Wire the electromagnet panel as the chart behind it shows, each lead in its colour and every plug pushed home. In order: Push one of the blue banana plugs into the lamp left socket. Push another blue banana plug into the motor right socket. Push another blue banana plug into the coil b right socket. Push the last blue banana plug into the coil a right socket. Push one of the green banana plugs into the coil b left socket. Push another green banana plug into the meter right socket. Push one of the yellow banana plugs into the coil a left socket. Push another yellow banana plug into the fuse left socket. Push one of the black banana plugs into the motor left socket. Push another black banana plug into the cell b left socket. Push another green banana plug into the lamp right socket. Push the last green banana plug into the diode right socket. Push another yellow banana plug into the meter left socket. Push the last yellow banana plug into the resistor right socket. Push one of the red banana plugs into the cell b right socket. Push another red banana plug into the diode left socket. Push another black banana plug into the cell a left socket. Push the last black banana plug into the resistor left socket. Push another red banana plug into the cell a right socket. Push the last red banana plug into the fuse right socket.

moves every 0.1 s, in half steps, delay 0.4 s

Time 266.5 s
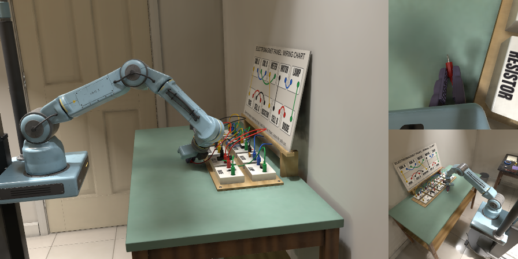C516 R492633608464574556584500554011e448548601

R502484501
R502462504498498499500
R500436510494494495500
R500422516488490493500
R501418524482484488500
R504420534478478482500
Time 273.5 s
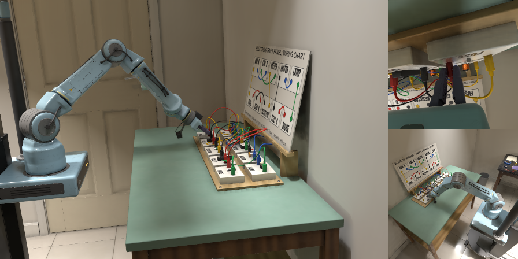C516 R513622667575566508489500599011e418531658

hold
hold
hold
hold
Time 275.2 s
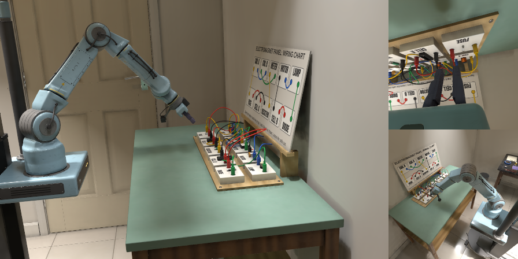C516 R495606665562578507489500599023e405514651

R460480409496500520500
R467490417498500519500
R474500430497498516500
R482510447498500512500
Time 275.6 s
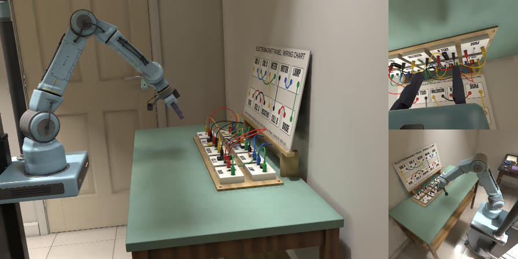C516 R484597652550587505489500599060e397502634

R488518464499500507500
R495516483
R498512493500500503500
hold
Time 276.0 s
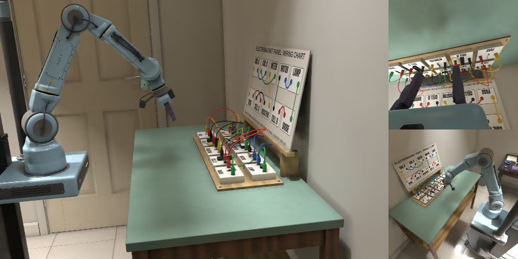C516 R476595633537593504488501599060e395497621

R501502498
hold
hold
hold
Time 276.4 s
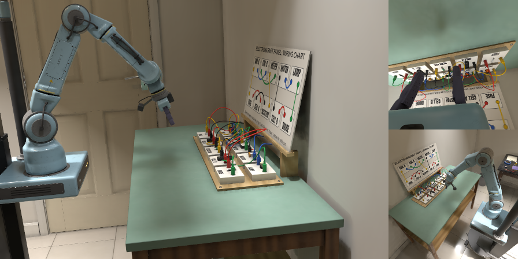C516 R475598629534594504488500599060e396497619

hold
hold
hold
hold
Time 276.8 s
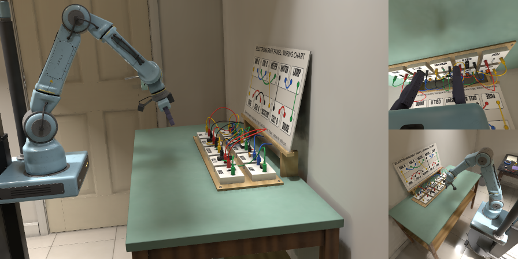C516 R475598629534594504488500599060e397497619

hold
hold
hold
hold
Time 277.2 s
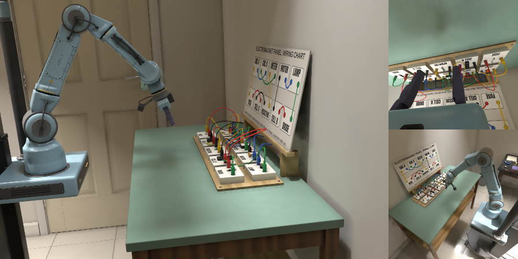C516 R475598629534594504488500599060e397497619

done
